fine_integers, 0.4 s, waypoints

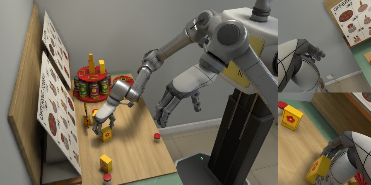R 649 -199 75, 0 0 -100, 97 25 -1, 46, tips 13 19 134, 25 81 135, 7 81 135, -11 44 70. L 572 240 515, 0 0 -100, -100 0 0, 104, tips 9 10 133, 25 -112 135, 7 -113 135, -11 -113 131. Base. Camera 907 649 948, -37 -72 -59, -90 43 4
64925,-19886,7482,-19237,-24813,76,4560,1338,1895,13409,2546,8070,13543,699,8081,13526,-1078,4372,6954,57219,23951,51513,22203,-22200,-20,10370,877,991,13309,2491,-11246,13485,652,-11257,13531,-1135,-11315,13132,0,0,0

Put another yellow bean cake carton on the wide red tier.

64920,-20137,9509,-19237,-24814,77,2998,1446,4042,13000,2452,6867,13342,607,6977,13221,-1078,4371,6569,57239,23968,51501,22203,-22209,-11,10370,877,991,13309,2492,-11245,13485,653,-11257,13531,-1135,-11315,13132,3,1,2
